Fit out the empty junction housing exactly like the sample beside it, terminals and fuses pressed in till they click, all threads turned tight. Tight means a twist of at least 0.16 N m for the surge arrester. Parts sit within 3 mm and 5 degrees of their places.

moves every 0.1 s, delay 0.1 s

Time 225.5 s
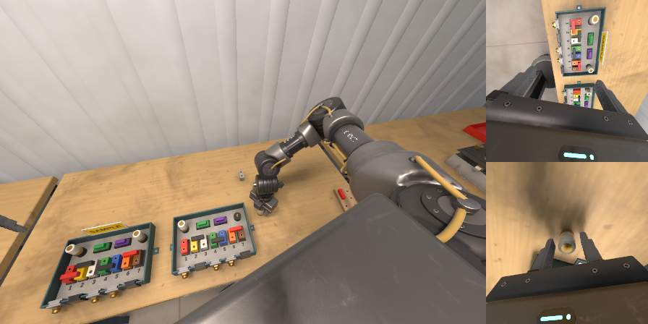C549 R521687336500600500575500434048e565578357 L374602268500600500506500600110e356516212 E472549

R500500500500500500460
R500500500500500500460
R500500500500500500465
hold
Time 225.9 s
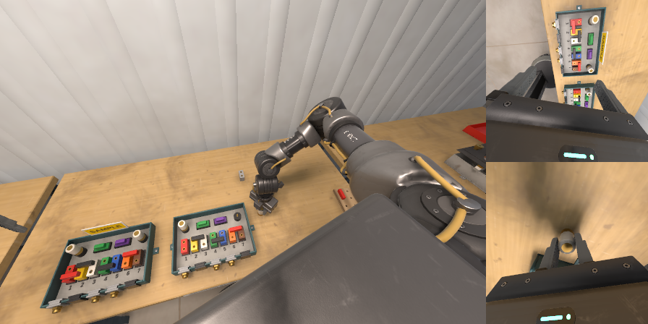C549 R521687336500600500575500434029e565578357 L374602268500600500506500600110e356516212 E472549

hold
R500498500
R500491500
R500482500
R499469500
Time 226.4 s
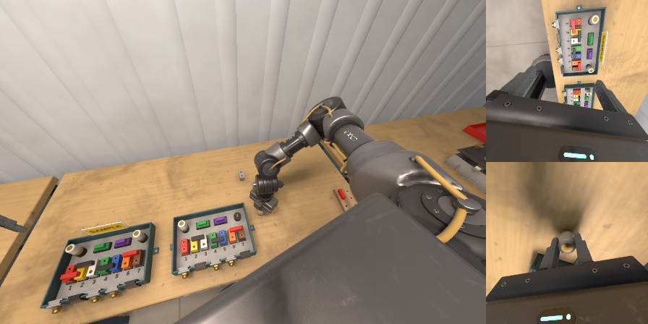C549 R521685336500600500575500434029e565576358 L374602268500600500506500600110e356516212 E472549

R497460498500499500500
R484461496500495500500e484471506
R470470492500490499500
R457483489500485499500
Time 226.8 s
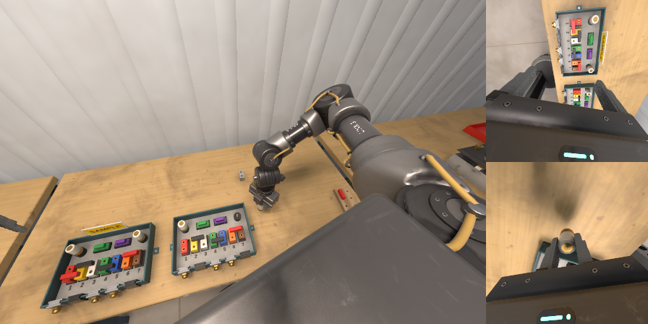C549 R517671335499600500578501437029e559566360 L374602268500600500506500600110e355516212 E472549

R451493488500483500500
R453503489500484500500
R459508490500487500500
R475512493500491500500
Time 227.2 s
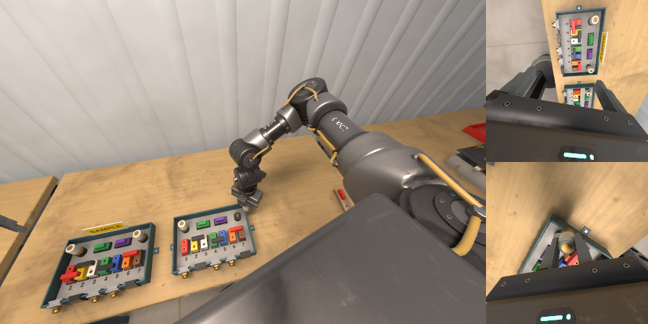C549 R500669331500600500590500456029e541567359 L374602268500600500506500600110e356516212 E472549

R487514497500495501500
R496512499
R498507500
R500502500
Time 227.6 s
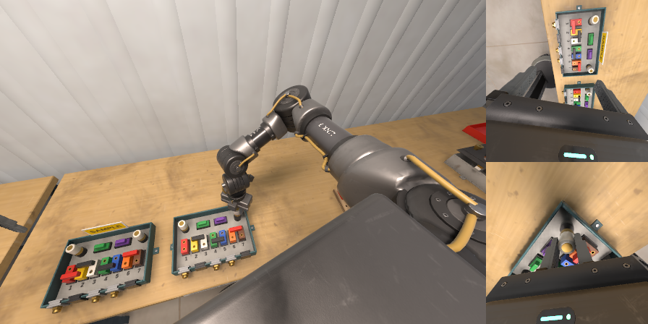C549 R494674329500600500592500461029e537571357 L374602268500600500506500600110e356516212 E472549

hold
hold
R501503501
R502507501
